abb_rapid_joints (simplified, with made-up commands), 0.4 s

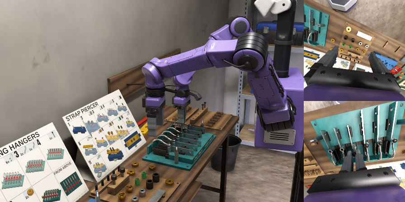R joints 152 -6 16 110 9 -49 44, 461 -128 130, 0 0 -100, 20 98 0, 13. L joints 163 29 14 103 -10 -82 43, 479 284 261, 0 0 -100, 0 100 0, 94. Torso joints 719. Base. Camera 177 1411 759, 26 -91 -32, -96 -26 -2
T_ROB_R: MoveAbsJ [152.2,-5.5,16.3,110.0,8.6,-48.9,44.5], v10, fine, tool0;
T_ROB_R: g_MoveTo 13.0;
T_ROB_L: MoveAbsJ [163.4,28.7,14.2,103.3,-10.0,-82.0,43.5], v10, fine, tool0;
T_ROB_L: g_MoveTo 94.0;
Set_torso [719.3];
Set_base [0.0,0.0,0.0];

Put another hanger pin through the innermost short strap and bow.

T_ROB_R: MoveAbsJ [149.1,-6.5,15.7,109.9,7.5,-45.0,43.5], v50, fine, tool0;
T_ROB_R: g_MoveTo 9.0;
Set_base [-0.1,0.1,0.0];
